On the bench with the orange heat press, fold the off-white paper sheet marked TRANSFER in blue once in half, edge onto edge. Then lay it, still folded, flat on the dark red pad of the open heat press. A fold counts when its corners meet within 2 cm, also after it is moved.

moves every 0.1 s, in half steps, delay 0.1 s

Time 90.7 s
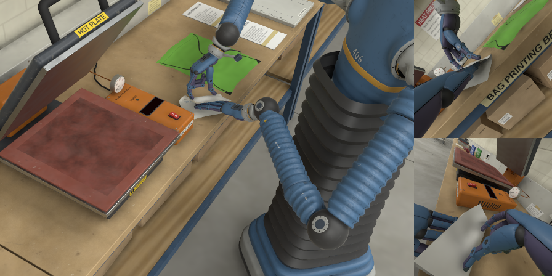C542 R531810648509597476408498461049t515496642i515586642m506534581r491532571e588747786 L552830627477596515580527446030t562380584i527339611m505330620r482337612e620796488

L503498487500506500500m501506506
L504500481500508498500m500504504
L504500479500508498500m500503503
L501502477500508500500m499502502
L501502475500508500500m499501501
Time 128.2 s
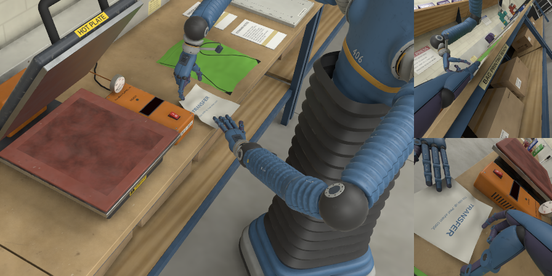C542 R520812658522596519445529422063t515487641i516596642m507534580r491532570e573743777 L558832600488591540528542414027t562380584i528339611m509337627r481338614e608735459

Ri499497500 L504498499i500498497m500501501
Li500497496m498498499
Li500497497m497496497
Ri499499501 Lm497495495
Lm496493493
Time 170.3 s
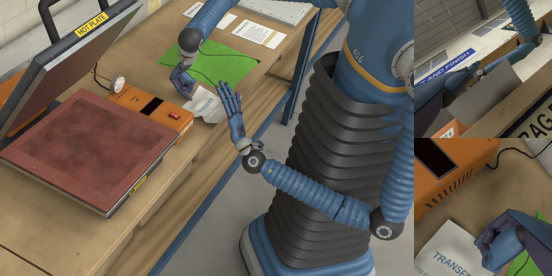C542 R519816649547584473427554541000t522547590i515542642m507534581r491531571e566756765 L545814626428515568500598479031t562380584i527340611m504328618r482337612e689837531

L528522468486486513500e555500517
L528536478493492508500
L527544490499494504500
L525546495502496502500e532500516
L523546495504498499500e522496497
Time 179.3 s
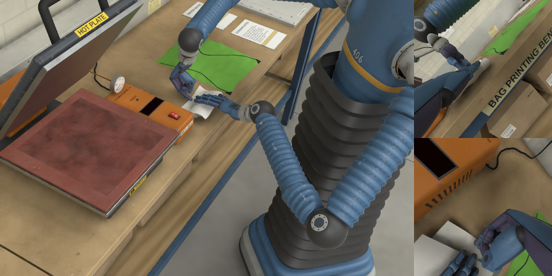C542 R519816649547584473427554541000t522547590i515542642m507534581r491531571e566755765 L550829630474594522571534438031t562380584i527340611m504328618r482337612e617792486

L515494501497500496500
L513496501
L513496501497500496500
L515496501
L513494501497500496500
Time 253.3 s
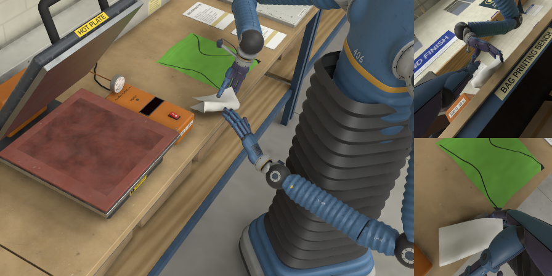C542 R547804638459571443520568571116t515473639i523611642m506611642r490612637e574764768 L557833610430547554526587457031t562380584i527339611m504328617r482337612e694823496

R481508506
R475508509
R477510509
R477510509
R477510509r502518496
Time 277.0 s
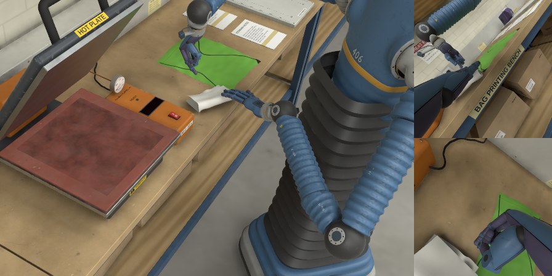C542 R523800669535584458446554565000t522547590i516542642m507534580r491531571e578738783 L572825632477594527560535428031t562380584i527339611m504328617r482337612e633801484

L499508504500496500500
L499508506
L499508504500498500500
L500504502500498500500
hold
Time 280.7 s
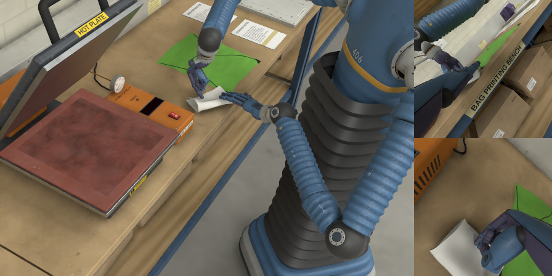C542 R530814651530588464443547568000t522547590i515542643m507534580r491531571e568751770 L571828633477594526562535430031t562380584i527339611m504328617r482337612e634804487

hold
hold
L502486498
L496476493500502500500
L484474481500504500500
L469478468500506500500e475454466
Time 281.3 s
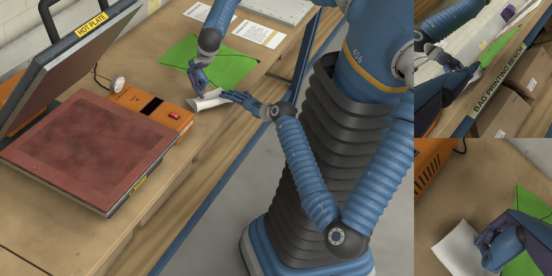C542 R530814651530588464443547568000t522547590i515542642m507534580r491531571e568751770 L570825632477594526561535429031t562380584i527339611m504328617r482337612e632801485

L456484458500506502500e475448458
L451490453502504502500e481448459
L451494451502504500500
L454492455502504502500
L464502465
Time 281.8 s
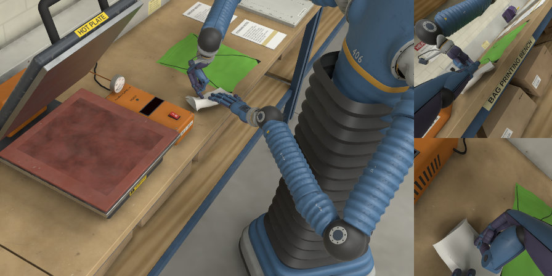C542 R530814651530588464443547568000t522547590i515542642m507534580r491531571e569751770 L557822620478593529558536427031t562380584i527339611m504328617r482337612e627788474

L477512478500502500500
L491516488500502500500
L499514494
L502514500
L502512500
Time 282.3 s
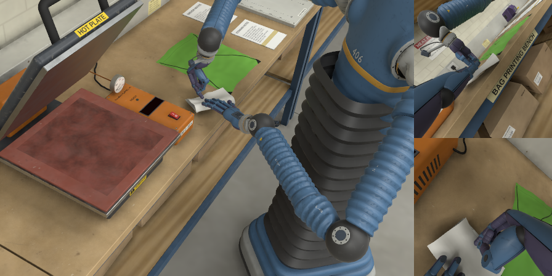C542 R530814651530588464443547568000t522547590i515542642m507534580r491531571e569751770 L553826617478593529557537426031t562380584i527339611m504328617r482337612e628786472

L502512500
L502510500502500502500
L504510499
L504510499
L502510500
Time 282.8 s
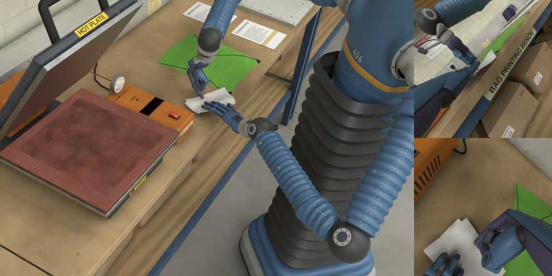C542 R530814651530588464443547568000t522547590i515542642m507534580r491531571e569751770 L554830618477593530557538427031t562380584i527339610m504328617r482337612e630789473

L502510500
hold
Lr500500501
hold
hold
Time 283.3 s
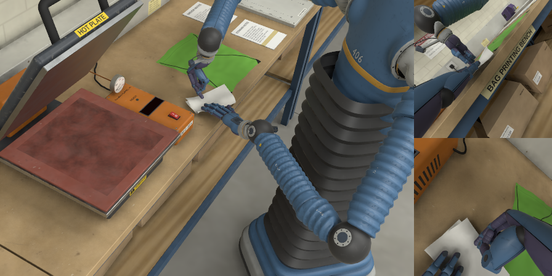C542 R530814651530588464443547568000t522547590i515542642m507534580r491531571e569751770 L553832618477593530556538427031t562380584i527339611m504328617r482337611e630789473

L502492498
L502486498
L502482500
L502482500
L502482500
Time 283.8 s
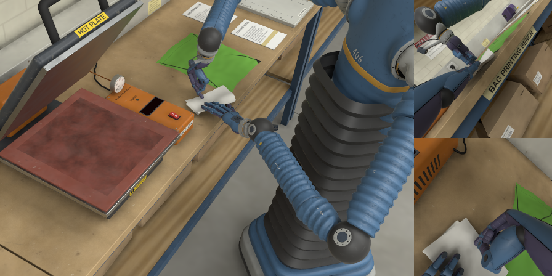C542 R530814651530588464443547568000t522547590i515542642m507534580r491531571e569751770 L553829618477593530557538427031t562380584i527339611m504328617r482337612e629788473

L502482498
L504480497
L504478499
L506476499500498500500
L508474500
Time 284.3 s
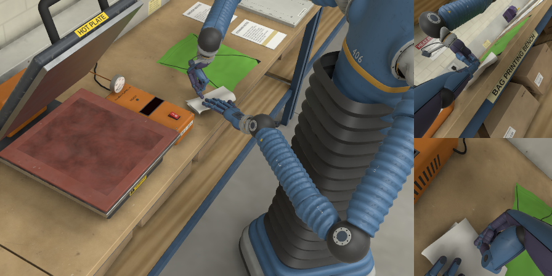C542 R530814651530588464443547568000t522547590i515542642m507534580r491531571e569751770 L554825617477593530557538427031t562380584i527339611m504328617r482337612e629787472

R502488500 L510474500498498500500e489490498
R502480500 L512474499e489490498
R502478498 L523476501500498498500
R504478497 L537480502500498498500
R504476497 L548486504500498500500
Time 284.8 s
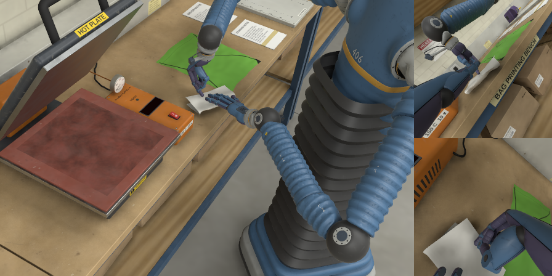C542 R530811651530588464443547568000t522547590i515542642m507534580r491531571e568750770 L559819618477593528559536428031t562380584i527339611m504328617r482337612e629787471

R500476502 L550490504500498500500
R493472516498500498500 L531494502500498500500
R486470532495500497500 L512496499
R479470547495500495500
R475472558495500495500
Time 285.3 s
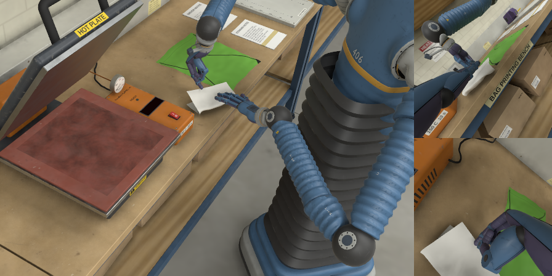C542 R528805656531587462444549567000t522547590i515542642m507534580r491531571e570746773 L565818618477593528560536428031t562380584i527339611m504328617r482337612e633789472

R474472563493500495500
R477476558493500495500
R487482535
R496490511
R500496500500500500500
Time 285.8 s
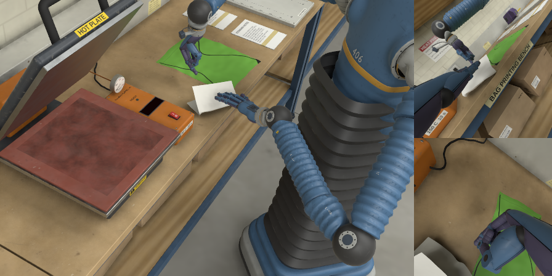C542 R523799669534584458446554564000t522547590i515542642m507534580r491531571e578737783 L565818618477593528560536428031t562380584i527339611m504328617r482337612e633789471

hold
hold
R504496499
R506502491
R510516469
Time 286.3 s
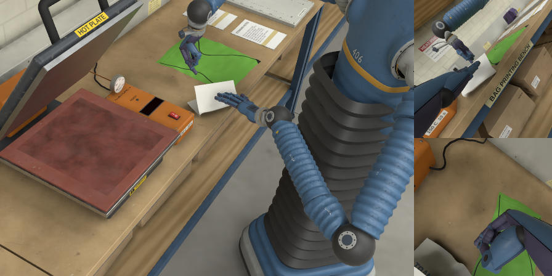C542 R523800668535584458446554564000t522547590i515542642m507534580r491531571e578738783 L565818618477593528559536428031t562380584i527339611m504328617r482337612e633789471

R514530450
R516534441
R519532443
R520530449
R520524457
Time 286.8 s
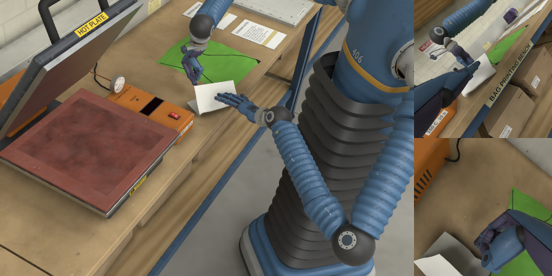C542 R526809655535584458446554564000t522547590i515542642m507534580r491531571e571747774 L565818618477593528560536428031t562380584i527339611m504328617r482337612e633789471

R520516467
R519510476
R517508482
R512508487 L502498500
R507510494
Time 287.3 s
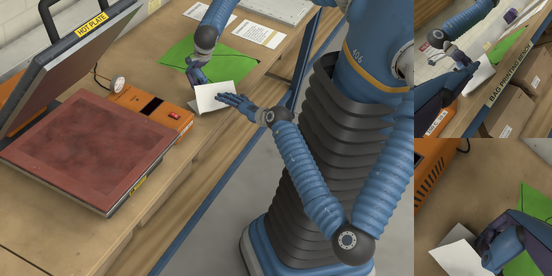C542 R530813649535584458446554564000t522547590i515542642m507534580r491531571e569752771 L565818618477593528560536428031t562380584i527339611m504328617r482337612e633789471

R504510497
R502510500
R498508502
R491502506
R486498509
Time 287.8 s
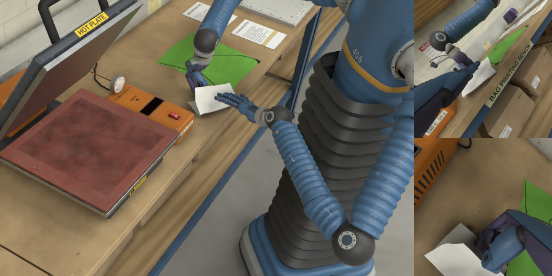C542 R530816649535584458446554564000t522547590i516541642m507534580r491531571e570752770 L565818618477593528560536428031t562380584i527339611m504328617r482337612e633789472

R482496512
R480496512
R482498510
R486498509
Ri500502501
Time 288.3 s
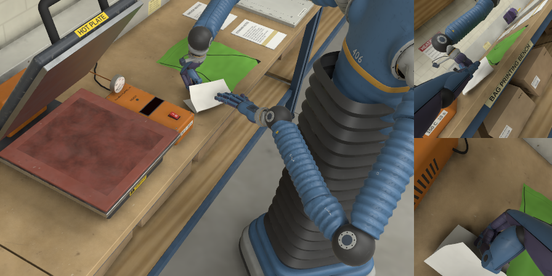C542 R524816652535584458446554564000t522547590i516541642m507534580r491531571e570751771 L565818618477593528560536428031t562380584i527339611m504328617r482337612e633789472

R500496500
Ri500503501
Ri499503501
hold
L502496500
L495480503491500494500
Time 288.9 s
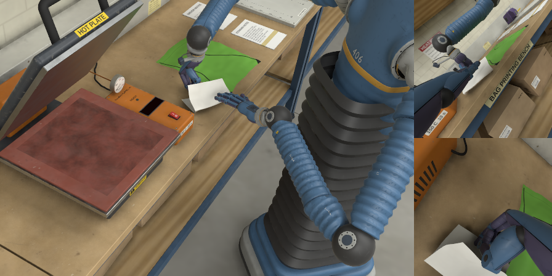C542 R524816652535584458446554564000t522547590i515541642m507534580r491531571e570751771 L565818618477593528560536428031t562380584i527339611m504328617r482337612e633789472

Ri499503501 L486462509480498484500
L480452512475498477500
L480450510472498475500
R502498500 L482450510472498475500e391434543
L484450510472498475500
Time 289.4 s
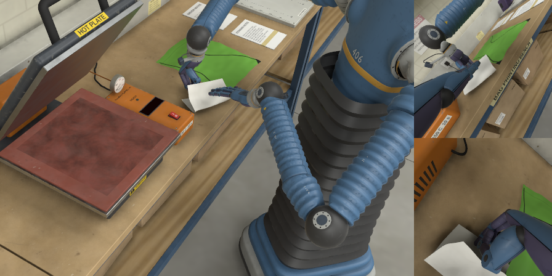C542 R524816653535584458446554564000t522547590i516541642m507534580r491531571e570751771 L561808620495600506565508425031t562380584i527339611m504328617r482337612e607777481

Ri499504502 L482450510473498477500
L482452510473498477500
L484462510475498479500
L488476509480500482500
L493498506488500490500
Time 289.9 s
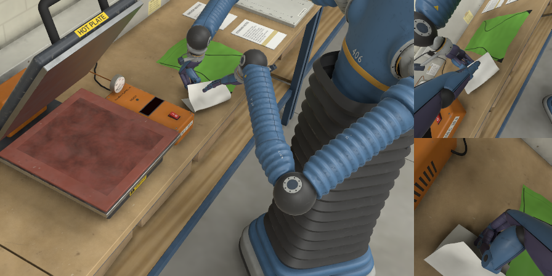C542 R524816653535584458446554564000t522547590i516541642m507534580r491531571e570751771 L557798622514598485565480427031t562380584i527339611m504328617r482337612e590764492

Ri499505502 L498516500
R504496497 L502526498
L503524495
L504520497500500500500
L504518497
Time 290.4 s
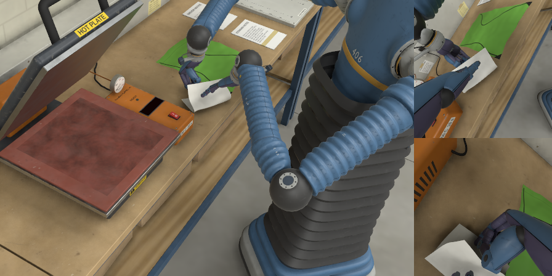C542 R524816652534584458446554564000t522547590i515542642m507534580r491531571e570751771 L557803622517597481564475428031t562380584i527339611m504328617r482337612e587764495

L504516497
L504514497
L503512495
L503512495
L505510495
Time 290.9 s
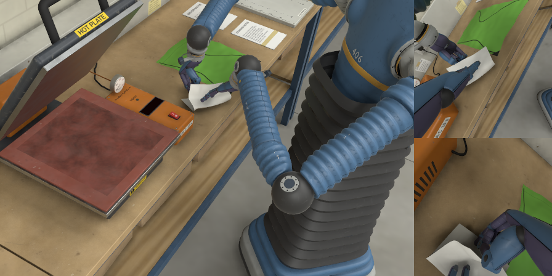C542 R524816652535584458446554564000t522547590i515542642m507534580r491531571e570751771 L557809621517597481564475428031t562380584i527339611m504328617r482337612e589767494

L505508493
L504506491
L507504492
L505502495
hold
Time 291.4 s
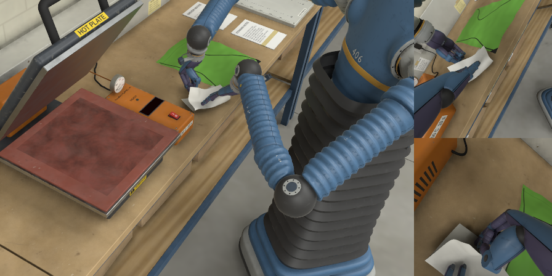C542 R524816652535584458446554564000t522547590i515542642m507534580r491531571e570751771 L558811620517597481564475428031t562380584i527339611m504328617r482337612e591768493

hold
hold
L504490497
L504484497
L502480498
L502482500
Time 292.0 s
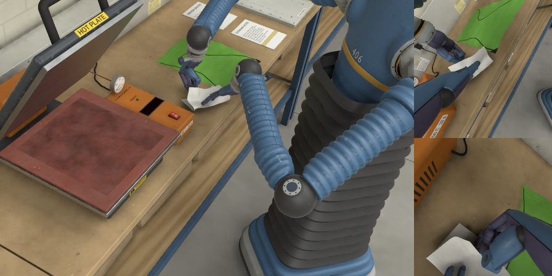C542 R524816652535584458446554564000t522547590i515542642m507534580r491531571e570751771 L558809619517597481564475428031t562380584i527339611m504328617r482337612e591767493

L502480500e492488500
L505480497502500502500e495488497
R502494500 L514478487508502507500
R502490500 L526476478515504513500
R500484502 L535476470520504518500
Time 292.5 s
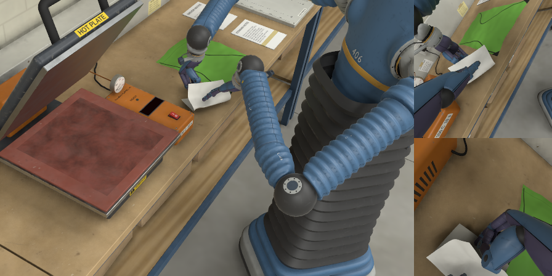C542 R524816653535584458446554564000t522547590i515543643m507534580r491531571e570751771 L559805618513598485564480426031t562380584i527339611m504328617r482337612e594766487

R497482505i500501501 L536480468522504518500
R490486512i500498499 L524488479515502511500
R486490519i501497499 L511496494
R483492526
R483488528 L500498502
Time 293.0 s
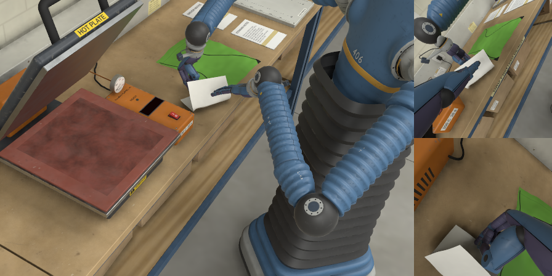C542 R522813655535584458446554565000t522547590i515543643m507534580r491531571e571749773 L564802614503600497564496423031t562380584i527339611m504328617r482337612e603769479

R487472533
R490454541
R493442546
R495444544
R498464529
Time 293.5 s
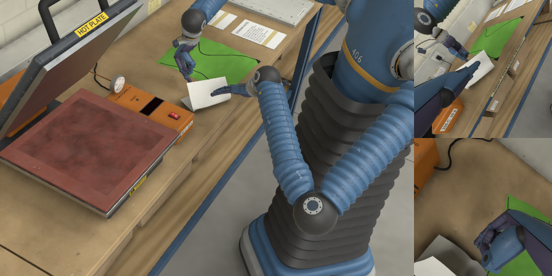C542 R518804667534584458446554564000t522547590i516542643m507534580r491531571e576740781 L564802614503600497564495423031t562380584i527339611m504328617r482337612e603768479

hold
hold
R502496498 L502498498
hold
L502496502
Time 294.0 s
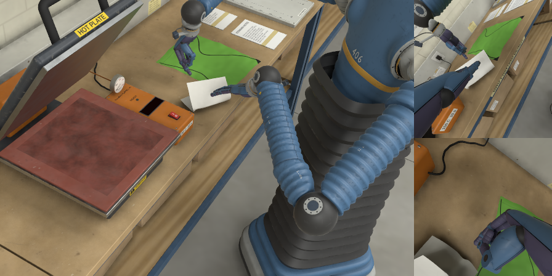C542 R517801669535584458446554564000t522547590i516542643m507534580r491531571e577739781 L564802614503600497564495423031t562380584i527339611m504328617r482337612e603769479

L492490518491500494500
L478484539483500485500
L470484551480502482500
L471488549480502484500
L482498532488500490500
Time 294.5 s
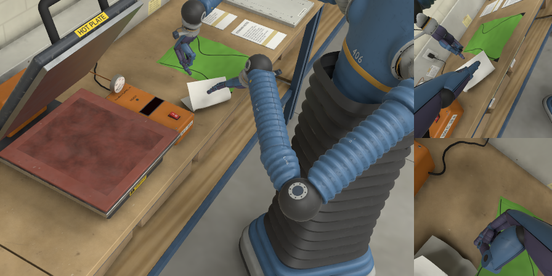C542 R517801669535584458446554564000t522547590i516542643m507534580r491531571e577739781 L559800622513598485562480424031t562380584i527339611m504328617r482337612e587763494

L493512514
L496518503
L496516503500500502500
R502496498 L495516505
L493516508
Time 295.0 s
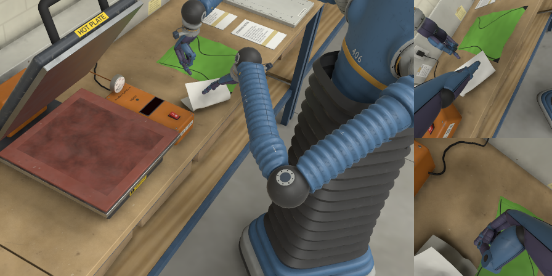C542 R518801669534584458446554564000t522547590i516542643m507534580r491531571e577739781 L557804625516597481562475425031t562380584i527339611m504328617r482337612e586765498

L493516506
L495514505500500500500e495500507
L498508502e497498505
Le499500504
hold
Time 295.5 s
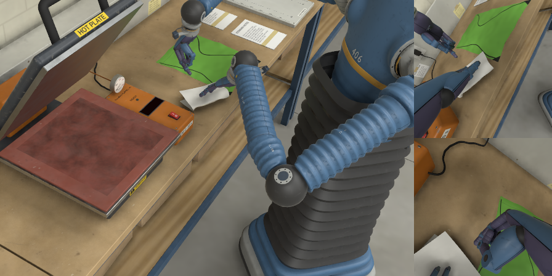C542 R517801669535584458446554564000t522547590i516542643m507534580r491531571e577739781 L555808627516597481562475426031t562380584i527339611m504328617r482337612e585766499

hold
hold
R501518487
R501540475
R500550469
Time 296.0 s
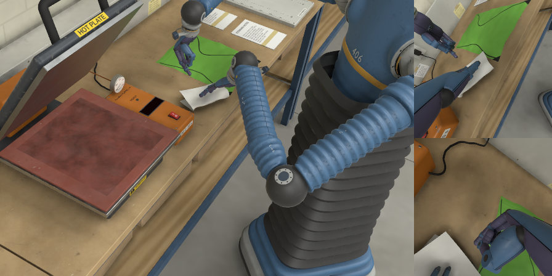C542 R517804667535584458446554564000t522547590i516542643m507534580r491531571e575742779 L555807627516597481562475426031t562380584i527339611m504328617r482337612e585766499

R502546469e481526475
R508530470
R517514472
R519504474
R521500475
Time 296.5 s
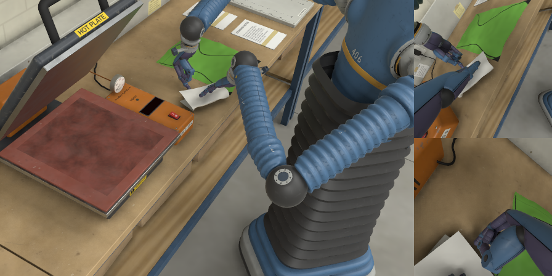C542 R518813661535584458446554564000t522547590i516542643m507534580r491531571e572746775 L555808627516597481562475426031t562380584i527339611m504328617r482337612e585766499

R522498477
R522498477
R518502480
R515506485
R509508492
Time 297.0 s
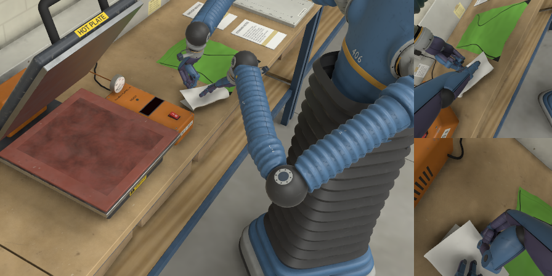C542 R523814654535584458446554564000t522547590i516542643m507534580r491531571e570749773 L555808627516597481562475426031t562380584i527339611m504328617r482337612e585766499

R504508497
R502504498
hold
Ri499501500
hold
Ri499502500
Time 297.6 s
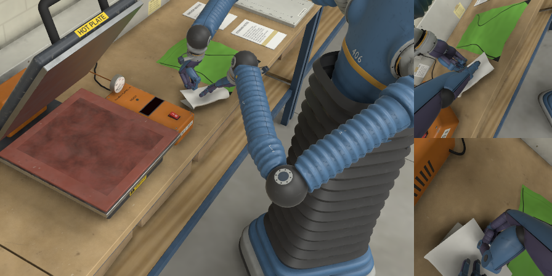C542 R524816654535584458446554564000t522547590i516541642m507534580r491531571e570750772 L555808627516597481562475426031t562380584i527339611m504328617r482337612e585766499

L504500497
Ri499502501 L503504495
Ri499502501 L505506495
L505506495
Ri499503501 L504506497
L504506497
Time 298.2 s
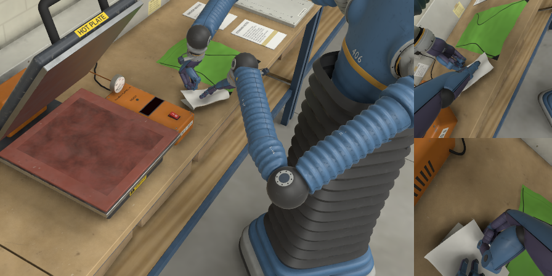C542 R524816654535584458446554564000t522547590i516541642m507534580r491531571e570750772 L555809626516597481562475426031t562380584i527339611m504328617r482337612e586767498

L505506495
L505504495
Ri499503502
L502498500
hold
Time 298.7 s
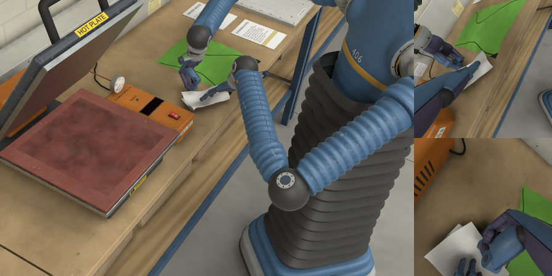C542 R524816654535584458446554564000t522547590i515541642m507534580r491531571e570750772 L556811625516597481562475426031t562380584i527339611m504328617r482337612e587768498

hold
Ri499504501
L502492498
L498486498
L491484498
Ri499504502 L485488495
L478492492
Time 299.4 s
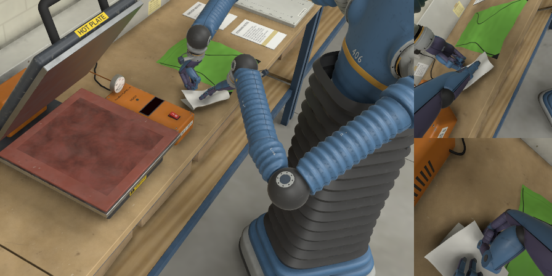C542 R524816654535584458446554564000t522547590i515541642m507534580r491531571e570750772 L554809625516597481562475426031t562380584i527339611m504328617r482337612e586766498

L473494489
Ri499505502 L471496490
L472500492
L480504494
L491506496
